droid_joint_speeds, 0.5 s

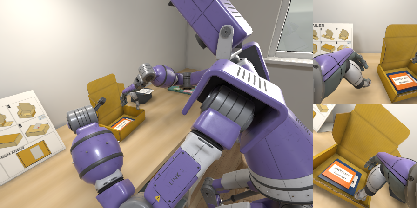R joints 93 27 -58 108 34 -96 60, 571 -53 109, 3 1 -100, 100 1 3, 82, tips 15 -2 124, 21 95 125, 4 95 125, -12 96 121. L joints 57 45 -7 113 59 -69 41, 566 212 141, 16 -57 -81, -99 -9 -13, 32, tips 15 -23 124, 24 -70 125, 6 -70 125, -10 -40 66. Torso joints 356. Base. Camera 55 566 516, 44 -77 -45, -88 -48 -4

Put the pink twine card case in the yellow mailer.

[-0.24, 0.74, 0.24, 0.41, 0.29, 0.26, -0.18, 0.14, 0.000, 0.000, 0.000, 0.000, 0.000, 0.000, 0.000, 0.000, 0.000, 0.000, 0.000, 0.000, 0.01, 0.00, 0.00, 0.00, 0.00, 0.00, 0.00, 0.66, 0.000, 0.000, 0.000, 0.000, 0.000, 0.000, 0.000, 0.000, 0.000, 0.000, 0.000, 0.000, -0.002, 0.000, 0.000, 0.000]
